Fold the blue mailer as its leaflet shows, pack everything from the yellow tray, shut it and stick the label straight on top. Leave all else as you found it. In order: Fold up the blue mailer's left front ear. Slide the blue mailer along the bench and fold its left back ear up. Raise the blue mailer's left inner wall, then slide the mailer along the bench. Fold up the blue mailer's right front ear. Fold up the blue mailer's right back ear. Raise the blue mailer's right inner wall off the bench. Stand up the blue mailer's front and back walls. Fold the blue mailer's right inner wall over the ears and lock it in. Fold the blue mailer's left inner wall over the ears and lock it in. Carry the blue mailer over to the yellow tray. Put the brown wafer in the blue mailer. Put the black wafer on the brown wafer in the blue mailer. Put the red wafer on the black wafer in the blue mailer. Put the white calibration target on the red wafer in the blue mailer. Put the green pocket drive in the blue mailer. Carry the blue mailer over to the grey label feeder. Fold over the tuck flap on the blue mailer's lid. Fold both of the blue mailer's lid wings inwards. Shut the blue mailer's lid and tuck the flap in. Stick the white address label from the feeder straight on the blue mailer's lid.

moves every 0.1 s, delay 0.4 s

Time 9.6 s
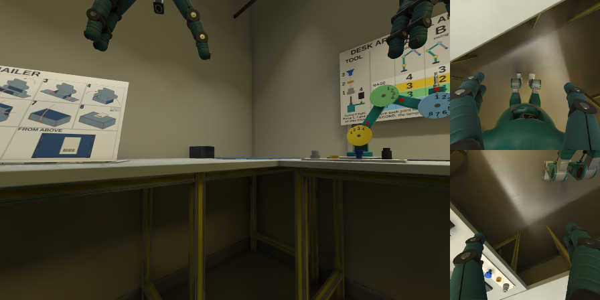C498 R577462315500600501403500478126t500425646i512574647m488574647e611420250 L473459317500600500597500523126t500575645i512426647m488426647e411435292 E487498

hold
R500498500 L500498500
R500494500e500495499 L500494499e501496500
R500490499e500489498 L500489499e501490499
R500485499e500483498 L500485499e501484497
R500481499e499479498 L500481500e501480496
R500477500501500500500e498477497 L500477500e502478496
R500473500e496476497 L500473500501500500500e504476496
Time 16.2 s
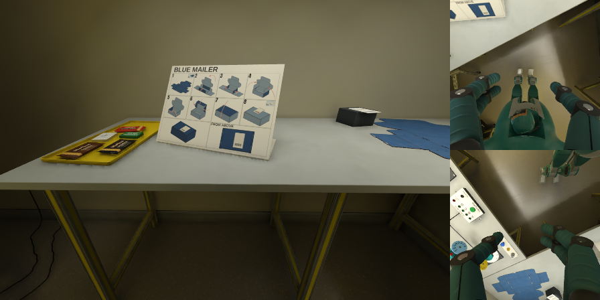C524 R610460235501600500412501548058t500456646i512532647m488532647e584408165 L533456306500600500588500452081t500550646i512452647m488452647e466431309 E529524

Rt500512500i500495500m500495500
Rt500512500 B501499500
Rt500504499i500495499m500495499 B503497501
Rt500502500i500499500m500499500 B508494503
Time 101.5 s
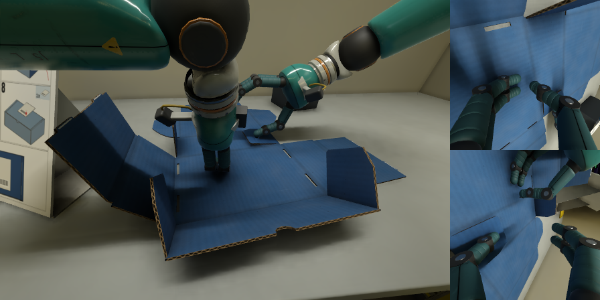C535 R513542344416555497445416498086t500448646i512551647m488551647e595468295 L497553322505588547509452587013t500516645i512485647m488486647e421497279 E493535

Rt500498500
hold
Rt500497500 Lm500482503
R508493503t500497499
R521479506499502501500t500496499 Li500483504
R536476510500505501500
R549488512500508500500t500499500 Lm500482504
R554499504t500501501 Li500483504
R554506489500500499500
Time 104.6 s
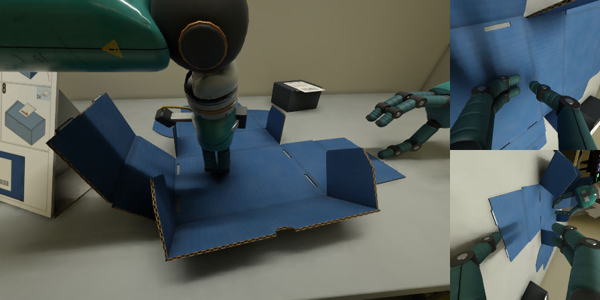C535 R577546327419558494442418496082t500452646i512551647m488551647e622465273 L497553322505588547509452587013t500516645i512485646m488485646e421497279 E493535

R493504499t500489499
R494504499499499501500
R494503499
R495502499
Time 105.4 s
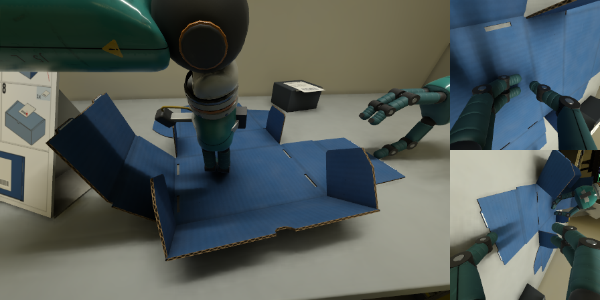C535 R574544326419559494441419495089t500445645i512551647m488551647e622463273 L497553322505588547509452587013t500516645i512486647m488486647e421497279 E493535

R496488500t500502500 Lm500482505
R493483500t500505501
R489480499t500508501
R484478498t500510502
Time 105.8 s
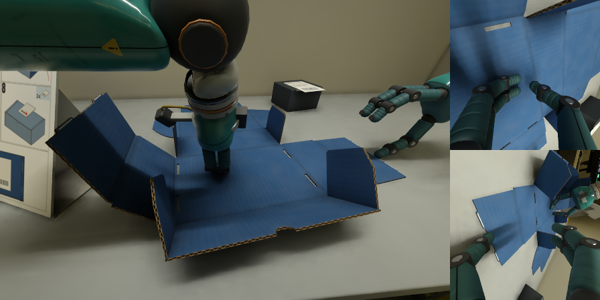C535 R573543326419558493442419496095t500439645i512551647m488551647e623462272 L498553322505588547509453588013t500516645i512486647m488486647e421497279 E493535

R478479496t500513502
R474482495t500515502
R471488494t500518502
R470495494t500518502
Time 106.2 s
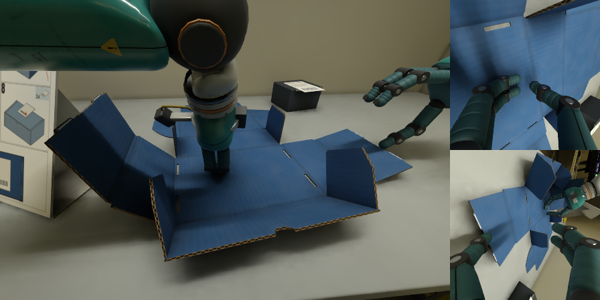C535 R570535326419559494442419496098t500436644i512551647m488551647e624458270 L497553322505588547509452587013t500516645i512485647m488485647e421497279 E493535

R474501496t500511501e496499506
R484502499 Lm500482504
Rt500496500
Rt500492500
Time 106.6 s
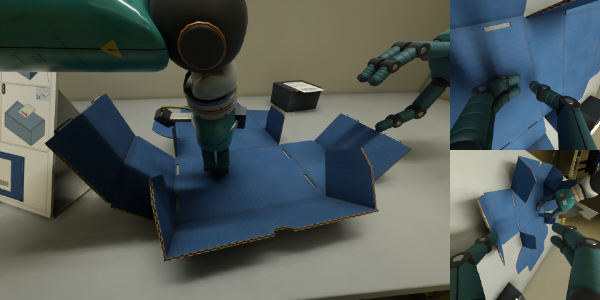C535 R562527324420560494440420495083t500451645i512551647m488551647e625452267 L497553322505588547509452587013t500516645i512485647m488485647e421497279 E493535

Rt500492500
hold
R508501503
R522501506
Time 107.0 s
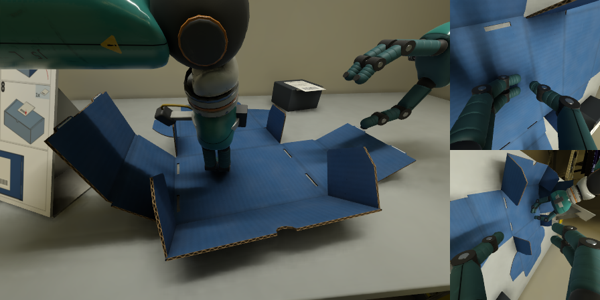C535 R557526322419558493442418496079t500455646i512551647m488551647e624451268 L498553322505588547509452588013t500516645i512485647m488485647e421497279 E493535

R532506509 Lm500483504
R533515509
R530523508
R527528507
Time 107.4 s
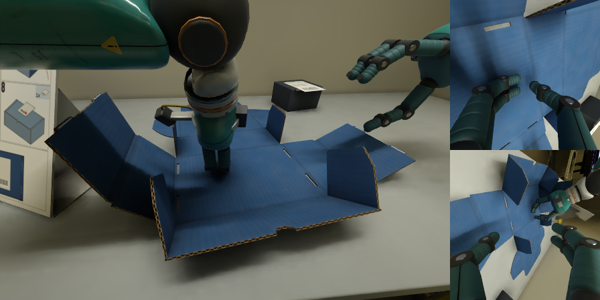C535 R559526323418557493443418496086t500448646i512551647m488551647e624452268 L498553322505588547509452587014t500516645i512485647m488485647e421497279 E493535

R518531505
R508534503
R498526495500501503500
R489511485500504507500
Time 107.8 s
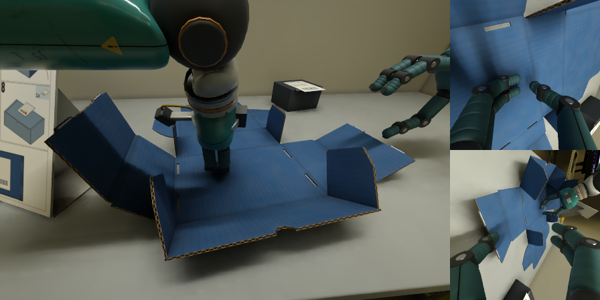C535 R573533326418557493443418496086t500448646i512551647m488551647e624456269 L497553322505588547509452587013t500516645i512485647m488485647e421497279 E493535

R485501480500505509500
R483500478499505510500
R478500483499503508500
R472500489e500497500
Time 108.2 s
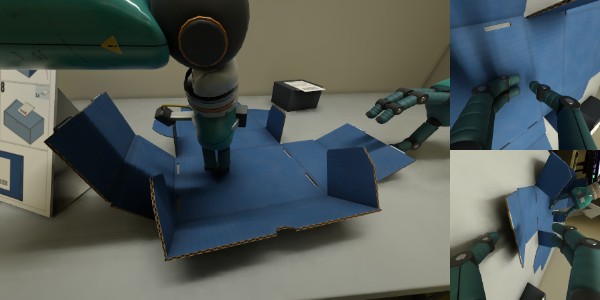C535 R575544325416554494446416496086t500448646i512551647m488551647e623464272 L497553322505588547509453588013t500516645i512485647m488485647e421497279 E493535

R472494495500498501500 Li500483504
R476485498500497500500
R478476499500497500500
R478469499500496500500t500501500
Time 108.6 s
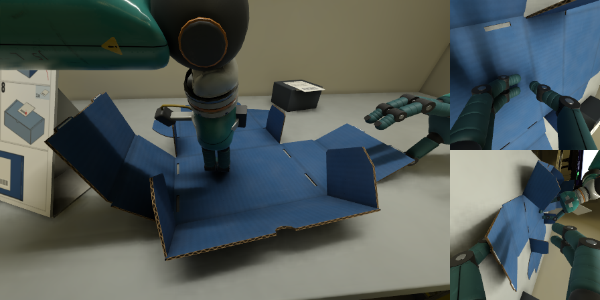C535 R566544317410544499456410500086t500448646i512551647m488551647e627465267 L497553322505588547509452587013t500516645i512485647m488485647e421497279 E493535

R474468498499495500500
R469472498499496500500t500503500
R465478497500496501500
R464485497500496501500
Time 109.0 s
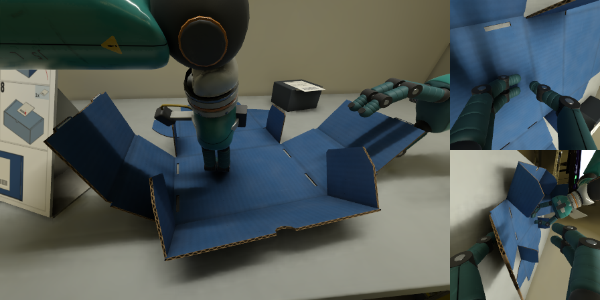C535 R556536315410544495456410498089t500445646i512551647m488551647e626460267 L497553322505588547509452588013t500516645i512485647m488485647e421497279 E493535

R467492497500496500500t500503500
R474497497500497500500e490498512
R483500498t500503500e493499508
R492501500e497500504
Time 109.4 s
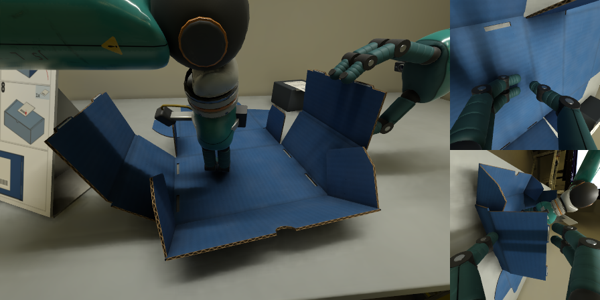C535 R542524313411544489456410495088t500446645i512551647m488551647e625455268 L497553322505588547509452587013t500516645i512485647m488485647e421497279 E493535

Lm500484504
hold
R500500501 Li500483504
hold
